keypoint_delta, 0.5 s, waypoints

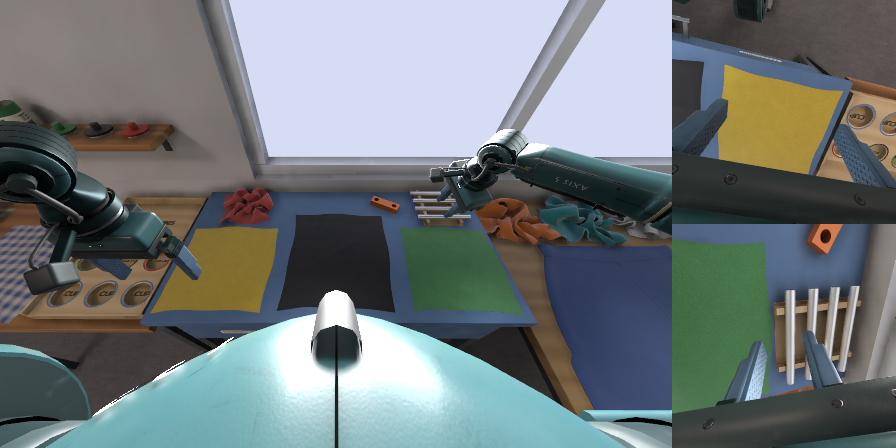R 292 417 430, -3 95 31, -21 -31 93, 38. L -296 331 186, 0 100 0, -100 0 0, 110. Base. Head 0 49. Camera 1321, 0 75 66, 100 0 0

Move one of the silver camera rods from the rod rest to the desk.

R541517520496496515520496505 L500501500 B499500500
